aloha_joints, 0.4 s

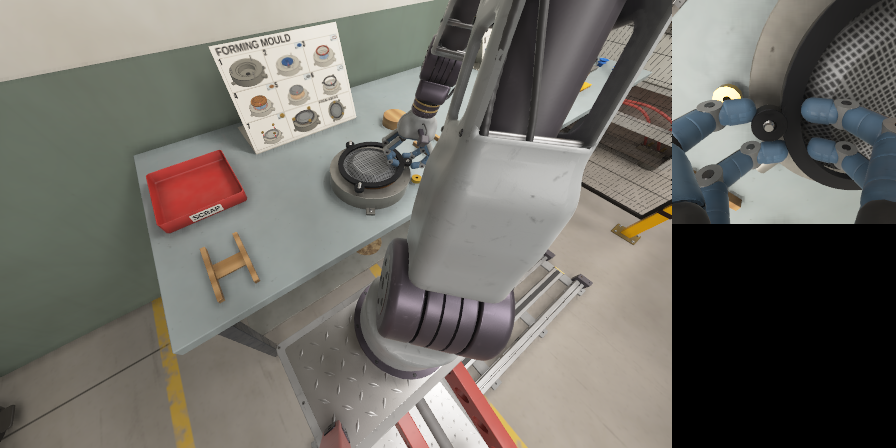R joints 45 21 123 9 39 -106, 614 -290 61, 4 10 -99, 60 79 10, 32, tips 19 -27 129, 18 21 129, -18 27 130, -18 -5 128. Torso joints 380. Base. Camera 284 151 490, 48 -31 -82, -54 -84 0
[0.793, 0.367, 2.146, 0.157, 0.681, -1.843, 0.25, 0.019, -0.027, 0.129, 0.018, 0.021, 0.129, -0.018, 0.027, 0.130, -0.018, -0.005, 0.128, 0.380, 0.000, 0.000, 0.000]

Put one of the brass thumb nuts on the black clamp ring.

[0.793, 0.323, 2.130, 0.147, 0.741, -1.831, 0.39, 0.018, -0.033, 0.132, 0.018, 0.032, 0.130, -0.018, 0.035, 0.135, -0.018, -0.031, 0.131, 0.380, 0.000, 0.000, 0.000]
